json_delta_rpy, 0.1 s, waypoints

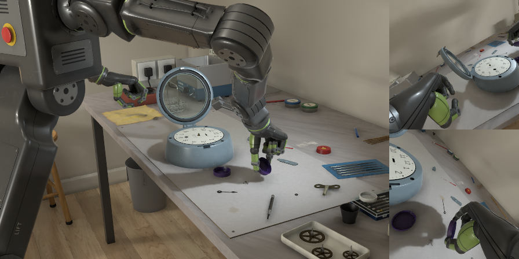R 379 -399 48, 0 4 -100, 100 -2 0, 27, tips 15 17 124, 15 74 125, 6 45 63, -10 43 56, -22 42 51. L 405 73 125, 16 -33 -93, -83 46 -31, 3, tips 17 -34 107, 18 -60 107, 6 -43 74, -10 -40 66, -21 -39 59. Base. Camera -638 -989 554, 74 59 -33, 61 -79 -4

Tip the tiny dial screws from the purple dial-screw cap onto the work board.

{"right": {"position": {"x": 4.3, "y": -6.2, "z": 3.2}, "rotation": {"roll": -8.4, "pitch": 0.3, "yaw": 2.9}, "grip": 0.13, "thumb": {"thumb_x": 0.3, "thumb_y": 10.1, "thumb_z": -1.9}, "index": {"index_x": 1.2, "index_y": -10.2, "index_z": -1.2}, "middle": {"middle_x": 0.0, "middle_y": 0.0, "middle_z": -0.1}, "ring": {"ring_x": -0.3, "ring_y": -0.6, "ring_z": 0.1}, "little": {"little_x": 0.7, "little_y": -0.9, "little_z": 0.9}}, "left": {"position": {"x": -0.6, "y": -0.1, "z": 0.2}, "rotation": {"roll": -0.1, "pitch": 0.0, "yaw": 0.2}, "thumb": {"thumb_x": -0.1, "thumb_y": 0.2, "thumb_z": 0.1}, "index": {"index_x": -0.1, "index_y": -0.2, "index_z": 0.1}, "middle": {"middle_x": -0.3, "middle_y": 0.3, "middle_z": 0.2}, "ring": {"ring_x": -0.1, "ring_y": 0.2, "ring_z": -0.9}, "little": {"little_x": 0.3, "little_y": 0.0, "little_z": 0.1}}, "base": {"forward": -0.4, "left": -0.2, "turn_left": 0.0}}
